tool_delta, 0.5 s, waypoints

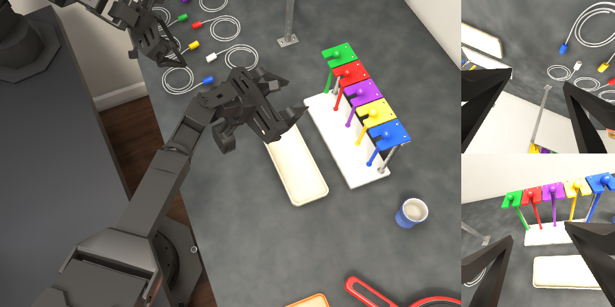R 65 620 412, 76 50 42, 48 -1 -88, 66. L -165 653 560, 54 84 5, -37 18 91, 66. Camera 831, -7 90 43, 100 8 0

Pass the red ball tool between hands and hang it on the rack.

done
